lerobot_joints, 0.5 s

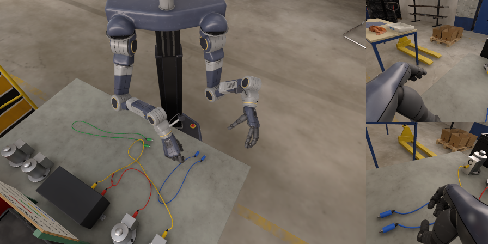R joints 19 29 -56 94 17 -66 50, 514 32 901, -1 44 -90, 100 4 0, 13, tips 17 27 107, 17 67 108, 7 44 74, -10 41 66, -22 39 59. L joints 25 21 4 115 32 -86 19, 510 277 1037, 37 -52 -77, -89 -43 -14, 96, tips 15 12 123, 21 -106 124, 4 -106 125, -13 -107 122, -28 -104 102. Torso joints 611. Base. Camera 964 -18 1838, -57 6 -82, 9 100 1
{"right_j1.pos": 18.7, "right_j2.pos": 28.9, "right_j3.pos": -55.8, "right_j4.pos": 94.3, "right_j5.pos": 17.3, "right_j6.pos": -66.0, "right_j7.pos": 49.5, "right_grip.pos": 14, "right_thumb_x.pos": 16.9, "right_thumb_y.pos": 27.2, "right_thumb_z.pos": 106.5, "right_index_x.pos": 17.2, "right_index_y.pos": 67.5, "right_index_z.pos": 107.6, "right_middle_x.pos": 6.5, "right_middle_y.pos": 43.7, "right_middle_z.pos": 73.9, "right_ring_x.pos": -9.7, "right_ring_y.pos": 40.5, "right_ring_z.pos": 65.7, "right_little_x.pos": -21.5, "right_little_y.pos": 38.7, "right_little_z.pos": 59.3, "left_j1.pos": 25.4, "left_j2.pos": 20.7, "left_j3.pos": 4.2, "left_j4.pos": 115.2, "left_j5.pos": 32.1, "left_j6.pos": -86.5, "left_j7.pos": 19.4, "left_grip.pos": 100, "left_thumb_x.pos": 15.0, "left_thumb_y.pos": 12.0, "left_thumb_z.pos": 123.1, "left_index_x.pos": 21.1, "left_index_y.pos": -105.6, "left_index_z.pos": 124.2, "left_middle_x.pos": 4.0, "left_middle_y.pos": -106.2, "left_middle_z.pos": 125.3, "left_ring_x.pos": -12.6, "left_ring_y.pos": -106.9, "left_ring_z.pos": 121.5, "left_little_x.pos": -28.1, "left_little_y.pos": -104.4, "left_little_z.pos": 102.2, "t1.pos": 610.9, "forward.pos": 0.0, "left.pos": 0.0, "turn_left.pos": 0.0}

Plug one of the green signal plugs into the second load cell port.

{"right_j1.pos": 18.7, "right_j2.pos": 29.3, "right_j3.pos": -55.8, "right_j4.pos": 94.0, "right_j5.pos": 18.0, "right_j6.pos": -65.9, "right_j7.pos": 48.9, "right_grip.pos": 14, "right_thumb_x.pos": 16.3, "right_thumb_y.pos": 26.8, "right_thumb_z.pos": 106.8, "right_index_x.pos": 16.9, "right_index_y.pos": 67.3, "right_index_z.pos": 107.6, "right_middle_x.pos": 6.5, "right_middle_y.pos": 43.9, "right_middle_z.pos": 73.8, "right_ring_x.pos": -9.7, "right_ring_y.pos": 40.6, "right_ring_z.pos": 65.8, "right_little_x.pos": -21.3, "right_little_y.pos": 38.7, "right_little_z.pos": 59.1, "left_j1.pos": 25.4, "left_j2.pos": 20.8, "left_j3.pos": 4.2, "left_j4.pos": 115.0, "left_j5.pos": 32.1, "left_j6.pos": -86.4, "left_j7.pos": 19.4, "left_grip.pos": 100, "left_thumb_x.pos": 15.0, "left_thumb_y.pos": 11.9, "left_thumb_z.pos": 123.1, "left_index_x.pos": 21.1, "left_index_y.pos": -105.6, "left_index_z.pos": 124.2, "left_middle_x.pos": 4.0, "left_middle_y.pos": -106.2, "left_middle_z.pos": 125.3, "left_ring_x.pos": -12.6, "left_ring_y.pos": -106.9, "left_ring_z.pos": 121.5, "left_little_x.pos": -28.2, "left_little_y.pos": -104.4, "left_little_z.pos": 102.2, "t1.pos": 610.9, "forward.pos": -88.1, "left.pos": -110.0, "turn_left.pos": -4.1}
